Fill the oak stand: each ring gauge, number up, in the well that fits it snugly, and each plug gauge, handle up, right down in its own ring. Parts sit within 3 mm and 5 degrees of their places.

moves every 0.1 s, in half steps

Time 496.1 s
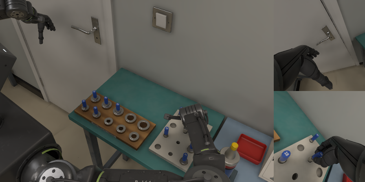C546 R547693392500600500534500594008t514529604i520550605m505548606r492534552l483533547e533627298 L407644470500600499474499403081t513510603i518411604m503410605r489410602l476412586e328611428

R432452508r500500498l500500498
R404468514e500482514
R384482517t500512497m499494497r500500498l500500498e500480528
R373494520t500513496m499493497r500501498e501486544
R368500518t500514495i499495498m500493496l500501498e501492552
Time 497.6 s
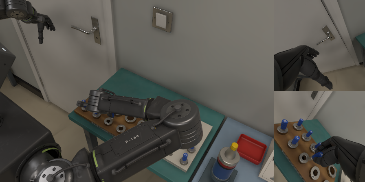C546 R473690403501600500535500594007t513529604i520550605m504548605r492535547l482535543e526622339 L407644470500600499474499403081t513510603i518411604m503410605r489410602l476412586e328610428

R460500503e473482541
hold
Rt499508498i499496499m500495498r500501499
hold
hold
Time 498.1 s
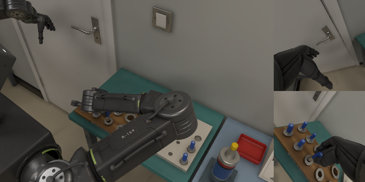C546 R470690403500600500535500594008t513529605i520550605m504548605r492536547l482535542e523619344 L407644470500600499474499403081t513510603i518411604m503410605r489410602l476412586e328611428

hold
R500504497
R503508497499500499500
R503512497
R501514499
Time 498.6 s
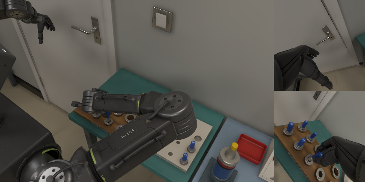C546 R470691403501600499535500594008t513529605i520550605m504548605r492536547l482535542e523620344 L407644470500600499474499403081t513510603i518411604m503410605r489410602l476412586e328611428

R500514497
R500514497
R500512497
R500512497
R500514497
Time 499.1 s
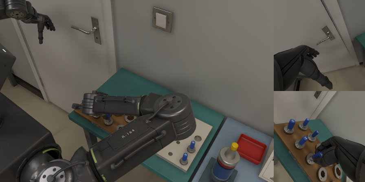C546 R470694403501600499535500594008t513529605i520550605m504548605r492536547l482535542e523622345 L407644470500600499474499403081t513510603i518411604m503410605r489410602l476412586e328611428

R500514497
R500514497
R500510497
R500506497
hold
Rt501510497i499495498m500494497
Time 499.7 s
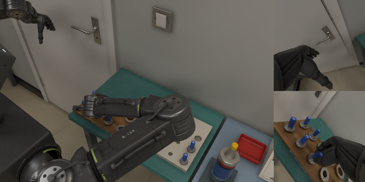C546 R470697403501600499535500594007t513529605i520549605m504548605r492536547l482535542e523624346 L407644470500600499474499403081t513510603i518411604m503410605r489410602l476412586e328611428

Rt501511496i499494498m500493497
Rt501513496
Rt501510496i499495498m500494497
R500502497500498500500t500504499i499498499m500498499
R500502497500496500500t500499500i500501500m500501500
R500502497500494500500t500499500
R501498496500494500500t500498500i500502500m500502500
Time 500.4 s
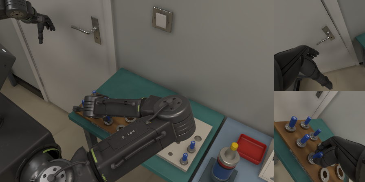C546 R470697403501600499532500595010t513527605i520551605m504549605r492536547l482535542e523624346 L407644470500600499474499403081t513510603i518411604m503410605r489410602l476412586e328611428

R500476497t500498500i500503500m500503500
R503448497500496500500t500495500i500506500m500507500r500500501l500500501e501460484
R516432487t500493500i500508500m500509500r500499503e511452463
R535434476500496500500i500505500r500497504l500499503e518450439
R566454456m501504500r500498505l501498504e537470401
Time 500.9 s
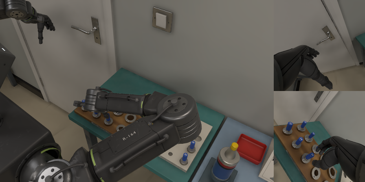C546 R474687401501600499530500595026t513520605i520559605m504558605r492534550l482534545e525618340 L407644470500600499474499403081t513510603i518411604m503410605r489410602l476412586e328611428

R593474438500496500500l501499505e542490370
R612490428501496501500e542510344
R619502424r500500502l500500503e533520335
R619508421500496500500e518528332
R619510421500496500500r500500502e503542333
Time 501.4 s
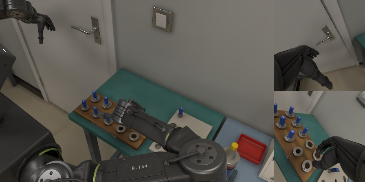C546 R497686387501600500527500596027t513519605i520559605m505559605r492533554l482533550e533619309 L407644470500600499474499403081t513510603i518411604m503410605r489410602l476412586e328611428

R617510422500496500500e490554337
R619512424500496500500
R620512422
R620512422499496499500
R620512422499496499500
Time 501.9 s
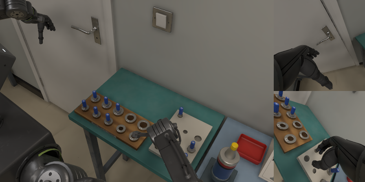C546 R522688371500600500524500597027t513519605i520559605m505559605r492534555l482533550e528630277 L407644470500600499474499403081t513510603i518411604m503410605r489410602l476412586e328611428

R616512424499496499500
R605510432500496500500
R585508443
R555504465
R527500482499498499500
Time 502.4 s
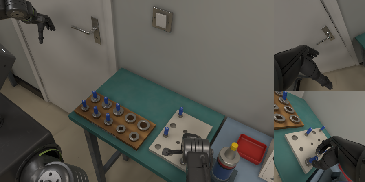C546 R541690359499600500522500598027t513519605i520559605m505559605r492534555l482533550e521636264 L407644470500600499474499403081t513510603i518411604m503410605r489410602l476412586e328611428

hold
R500498497
hold
hold
R499528499t500505500i500496500m500495500
R499552499
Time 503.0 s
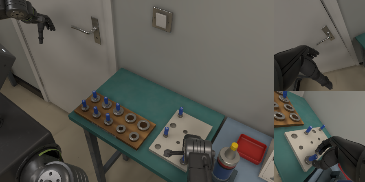C546 R541691359500600500522500598026t513520605i520558605m505558605r492534555l482533550e521636264 L407644470500600499474499403081t513510603i518411604m503410605r489410602l476412586e328610428

R499550499t500505500i500496500m500495500
R499528499t500504500i500496500m500495500
Rt500504500i500496500m500495500
Rt500504500i500496500m500495500
Rt500505500i500496500m500495500
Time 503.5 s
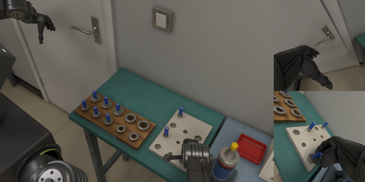C546 R542697359500600500522500598011t513527605i520551605m505550606r492534555l482533550e522636265 L407644470500600499474499403081t513510603i518411604m503410605r489410602l476412586e328610428

Rt500505500i500496500m500499500
Rt500502499i499500500m500498499
Rt500507497i499498499m500496498r500500499l500500499
Rt501512496i499495498m499493497r500500498l500500498
R499496499t501514495i499494497m499493496r500500497l501500498
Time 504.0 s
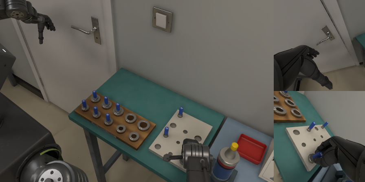C546 R542697359500600500522500598008t513529604i520550605m505549605r492534554l482533549e522636265 L407644470500600499474499403081t513510603i518411604m503410605r489410602l476412586e328610428

R499478499i499493498m499493497l501500498
R494458503r500500498l501500498
R480446517t501512496r500500498l500500498
R462446535i498492497r500500498l500500498
R439460561
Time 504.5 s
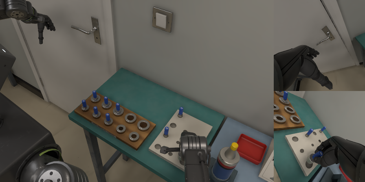C546 R538689362500600500522500598006t513530604i520551605m504547605r492533550l482533546e522635266 L407644470500600499474499403081t513510603i518411604m503410605r489410602l476412586e328610428

R421476579r500500498l500500498
R408490589
R404498593
R402502592t500512496r499501499l500501499
R404502593
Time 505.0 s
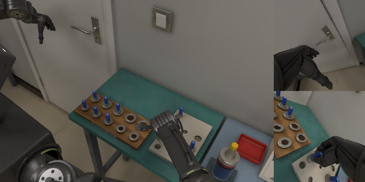C546 R519688381500600499522501598007t513530604i520551605m504547605r492534548l482534544e531629284 L407644470500600499474499403081t513510603i518411604m503410605r489410602l476412586e328610428

R402504592
R404504593
R404506593m501495498r500501499l500501499e506490641
R407504591e493492643
R417504578e487494623
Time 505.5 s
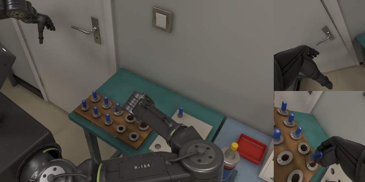C546 R501689399500600499522501598007t513530604i520551605m505548605r491535547l482535543e534626313 L407644470500600499474499403081t513510603i518411604m503410605r489410602l476412586e328610428

R434502561
R459500538
R480498517
hold
hold
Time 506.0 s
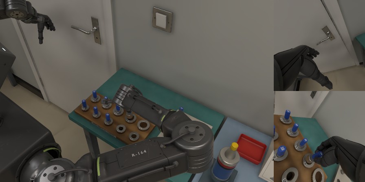C546 R492690408500600500522500598007t513530604i520551605m505548605r492535547l482535543e531626326 L407644470500600499474499403081t513510603i518411604m503410605r489410602l476412586e328610428

hold
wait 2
R500500497501500499500
R501504496504500496500
R503508494506500492500
R503510494506502492500
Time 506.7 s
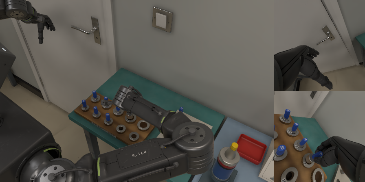C546 R493690408501600501522499598007t513530604i520551605m505548605r492535547l482535543e532627325 L407644470500600499474499403081t513510603i518411604m503410605r489410602l476412586e328610428

R501512496
R500512497503500497500
R500512497
R500512497
R499514496
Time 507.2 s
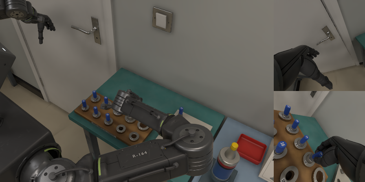C546 R493693407505600503522496598007t513530604i520551605m506548605r492535547l482535543e532629326 L407644470500600499474499403081t513510603i518411604m503410605r489410602l476412586e328610428

R499514499
R499514499
R499512499
R500512497
hold
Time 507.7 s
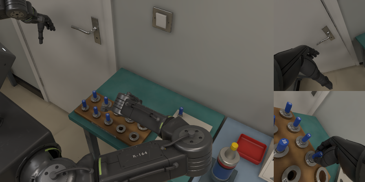C546 R493696407505600503522496598007t513530604i520551605m506548605r492535547l482535543e532631326 L407644470500600499474499403081t513510603i518411604m503410605r489410602l476412586e328610428

hold
hold
hold
R500498497
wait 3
R500500497500498500500t500509497i499493498m500496498r500501500
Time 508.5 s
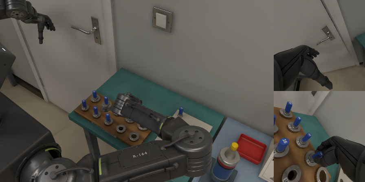C546 R493697407505600503522496598007t513530604i520550605m506548605r492535547l482535543e532631326 L407644470500600499474499403081t513510603i518411604m503410605r489410602l476412586e328610428

R500502497500496500500t500504499i500497499m500498499
R501504499500494500500t500499500i500501500m500501500r500499500
R501500499500494500500t500499500r500499500
R500478497500490500500t500498500i499502500m500502500
R501454496499486501500t500498500i500502500m500503500
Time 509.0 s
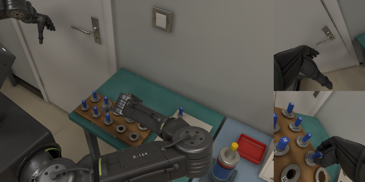C546 R493695407505600503517496598011t513527604i520553605m506549605r492535547l482535543e532631325 L407644470500600499474499403081t513510603i518411604m503410605r489410602l476412586e328610428

R508438492499480501500t500495500i500505500m500507500r500500501l500500501
R523438483499478501500t500493500i500507500m500510500r500498502l500499503
R551456469497474503500r500499505l501498503
R579476452497470503500t500496500i500502500m500504500l501499504e508482407
R599496441497466503500r500500503l500500503e506494398
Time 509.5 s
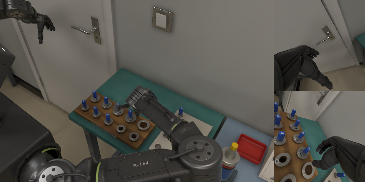C546 R502686402503600502499498600027t513520604i520559605m506559605r492533552l482533547e533624314 L407644470500600499474499403081t513510603i518411604m503410605r489410602l476412586e328610428

R607508435497466503500r500500502l500500503e501502402
R607516435497466503500r500500502e499512411
R606518436497466503500e496518428
R592518445499470501500r500500502l500500501
R572514456499474501500
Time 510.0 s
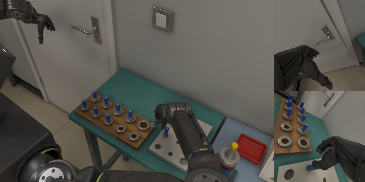C546 R524689389500600501476499597027t513520604i520559605m506559605r492533555l482533549e533627296 L407644470500600499474499403081t513510603i518411604m503410605r489410602l476412586e328611428

R542508472
hold
hold
hold
hold
hold
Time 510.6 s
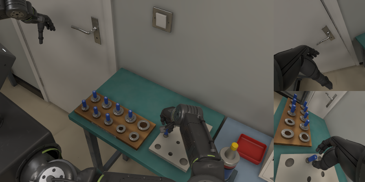C546 R528690387500600500471500596027t513520604i520559605m506559605r492533555l482533550e533629293 L407644470500600499474499403081t513510603i518411604m503410605r489410602l476412586e328611428

R499528499t500505500i500495500m500495500
R499550499
R499550499i500495500m500495500
Rt500504500i500495500m500495500
Rt500504500i500495500m500495500
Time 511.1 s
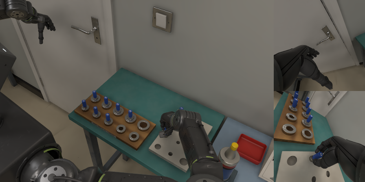C546 R528697387500600500471500596014t513525604i520552605m506552605r492533555l482533550e533631295 L407644470500600499474499403081t513510603i518411604m503410605r489410602l476412586e328611428

R500500497t500504500i500494500m500495500
Rt500504500i500494500m500495500
Rt500501500i499497500m500499500
Rt501506498i499498498m500498498
Rt501511496i498496498m499496497r500500498l501500498
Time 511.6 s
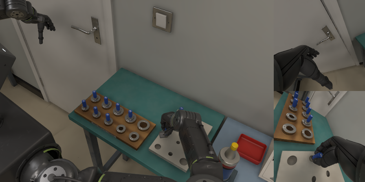C546 R528697387500600500471500596010t513527605i520548606m506549606r492533555l482533550e533631295 L407644470500600499474499403081t513510603i518411604m503410605r489410602l476412586e328611428

R499500499t502515495i499494497m499494497
R499496499t501513496r500500497
R499478499i499493497l500500498
R494460500r500500498
R476448501r500500498l500500498
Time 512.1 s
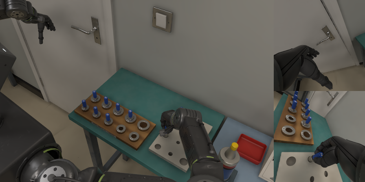C546 R528694387500600500471500596007t513529604i521548605m505549605r492533552l482533546e533630294 L407644470500600499474499403081t513510603i518411604m503410605r489410602l476412586e328611428

R452450506e499474504
R418462511i498494498r500500498l500501498
R393478517
R377492518
R370502520499498501500m500494497r500501498l500501498
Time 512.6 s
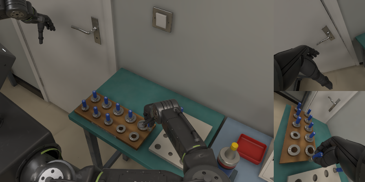C546 R509688390501600500471500596007t513529604i520549605m505549605r492533549l482534544e533626297 L407644470500600499474499403081t513510603i518411604m503410605r489410602l476412586e328610428

R368506518
R371508518
R388506516501500501500e500494571
R409504511t500511496r499501500e499496561
R443502506
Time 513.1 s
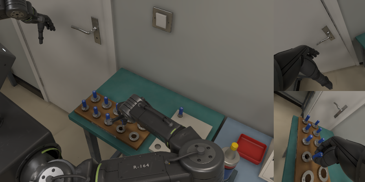C546 R485690394500600500470501595007t513529604i520549605m505549605r492534548l482535543e533624312 L407644470500600499474499403081t513510603i518411604m503410605r489410602l476412586e328610428

hold
hold
Rr500501499
hold
hold
R500502497
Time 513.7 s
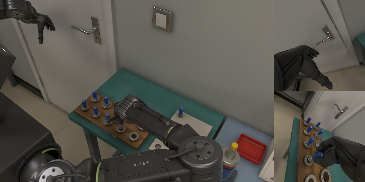C546 R483690394500600500470500595007t512529604i520548605m505549605r491535547l482535543e533624314 L407644470500600499474499403081t513510603i518411604m503410605r489410602l476412586e328611428

R500506497
R500510497501500501500
R500512497
R500514497
R500514497
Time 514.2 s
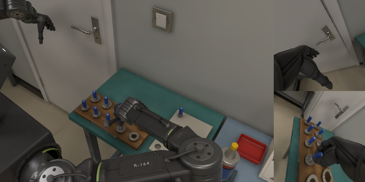C546 R483692394499600500470499595007t512529604i520548605m505549605r491535547l482535543e533626314 L407644470500600499474499403081t513510603i518411604m503410605r489410602l476412586e328611428

R500514497
R499512499
R499512499
R499514499
R500514497
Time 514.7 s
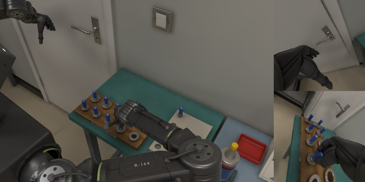C546 R483695394499600500470499595007t512529604i520548605m505549605r491535547l482535543e534628314 L407644470500600499474499403081t513510603i518411604m503410605r489410602l476412586e328611428

R500514497
hold
hold
hold
hold
R500502497500502500500t500506498i499496499m500497499
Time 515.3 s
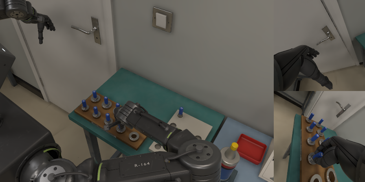C546 R483697394499600501470499595007t512529604i520548605m505549605r491535547l482535543e534629315 L407644470500600499474499403081t513510603i518411604m503410605r489410602l476412586e328610428

R500502497500504500500t500501500i500499500m500499500
R500502497500506500500t500499500i500501500m500501500
R501498499500506500500t500499500i500502500m500502500
R500474497500512500500t500498500i500503500m500503500
R503448497501516499500t500497500i500503500m500503500
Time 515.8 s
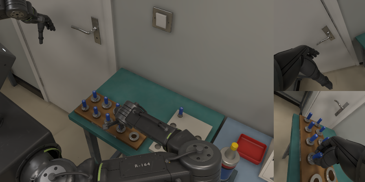C546 R484695394499600500475499597013t512526604i520551605m505552605r491535547l482535543e534629314 L407644470500600499474499403081t513510603i518411604m503410605r489410602l476412586e328611428

R517434492501522499500t500493500i500508500m500507500r500499502l500499501
R538436484500524500500r500499505l500498505e499466459
R572456473500528500500m500505500r500499504l500499503
R603476462500532500500t501498500l501498503
R623496453499536499500r500500502l501499503
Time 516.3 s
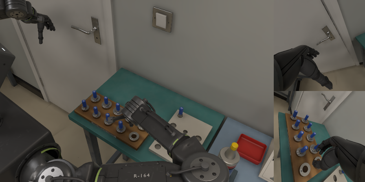C546 R496685390500600501495499600026t512520604i520559605m505559605r491534551l482533547e534625304 L407644470500600499474499403081t513510603i518411604m503410605r489410602l476412586e328610428

R630504452499538499500
R632510453499538499500r500500502
R632512453500538500500r500500502l500500501
R633514452500538500500m501500500l500500501e483514435
R632512451499538499500r500500502
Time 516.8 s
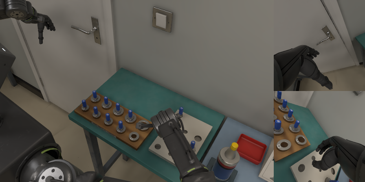C546 R524687380499600501522499598027t513520604i520559605m505559605r492534554l482532549e531629285 L407644470500600499474499403081t513510603i518411604m503410605r489410602l476412586e328610428

R632512450499538499500
R629512453499538499500
R613512460499532499500
R592510467499526499500
R558506479500516497500
